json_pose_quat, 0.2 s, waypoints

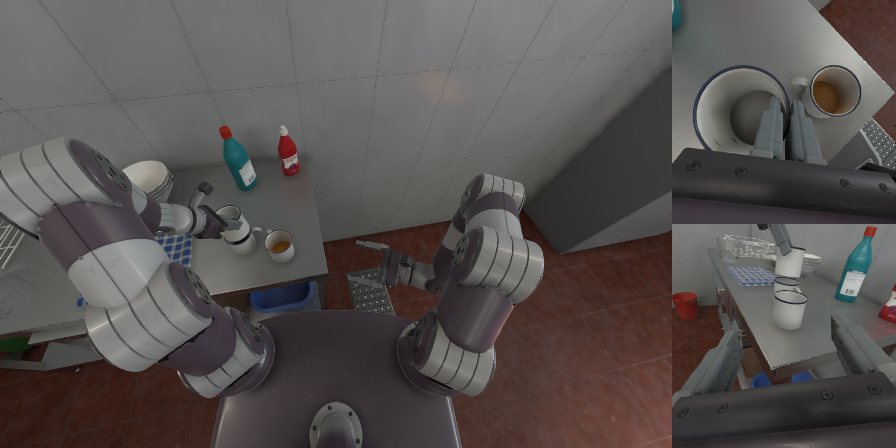R 311 -58 132, 27 96 -7, 92 -24 32, 94. L 414 305 177, 48 -38 -79, -65 -76 -2, 10. Head 0 56. Camera 11 3 772, 56 0 -83, 0 -100 0
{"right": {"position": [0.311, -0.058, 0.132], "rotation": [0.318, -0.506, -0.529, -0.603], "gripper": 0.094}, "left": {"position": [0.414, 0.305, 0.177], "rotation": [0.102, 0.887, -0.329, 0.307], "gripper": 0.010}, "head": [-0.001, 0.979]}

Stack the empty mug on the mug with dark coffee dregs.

{"right": {"position": [0.311, -0.059, 0.132]}, "left": {"position": [0.413, 0.304, 0.179], "rotation": [0.063, 0.887, -0.342, 0.306], "gripper": 0.000}, "head": [0.008, 0.978]}
